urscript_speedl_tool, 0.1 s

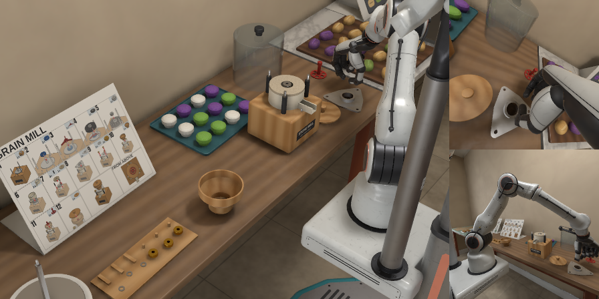R 438 1213 1868, 6 99 -11, -51 12 85, 10, tips 24 42 154, 25 85 156, 9 61 104, -14 57 93, -30 55 84. Base. Camera 1275, 1 63 78, 100 -1 0

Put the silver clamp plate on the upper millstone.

speedl(in_tool([0.004, 0.002, 0.014, 0.00, 0.00, 0.00]), a=5)
rq_move(244)
set_thumb([0.000, 0.000, 0.000])
set_index([0.000, 0.000, 0.000])
set_middle([0.000, -0.011, -0.002])
set_ring([0.000, 0.000, 0.000])
set_little([0.000, 0.000, 0.000])
set_base([0.000, 0.000, 0.00])
